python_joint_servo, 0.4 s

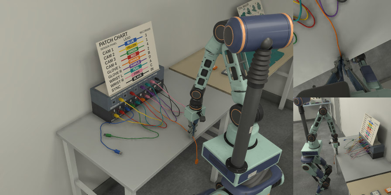R joints 2 24 11 146 -29 10 34, 311 43 23, 3 0 -100, 5 -100 0, 3. Torso joints 330. Base. Camera -663 936 1149, 70 -44 -57, -53 -85 0
arm.servo_j([0.029, 0.424, 0.196, 2.542, -0.513, 0.169, 0.602])
arm.gripper.move(0.003)
torso.move(0.330)
base.move(0.000, 0.000, 0.000)

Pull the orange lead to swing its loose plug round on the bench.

arm.servo_j([0.138, 0.352, 0.310, 2.542, -0.448, 0.252, 0.535])
arm.gripper.move(0.000)
